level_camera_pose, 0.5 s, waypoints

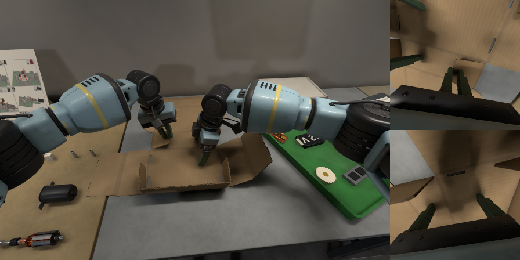R 16 479 370, -21 98 -2, 10 0 -100, 99. L -98 456 418, 20 98 3, -98 20 -8, 12. Base. Head -5 46. Camera 496, 0 72 69, 100 0 0
R504620342479598498510500400099 L476614354520598503402520492012 B500500500 E500500

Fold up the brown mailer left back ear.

R504623342479598499510501401100 L468604354520598502402520492021
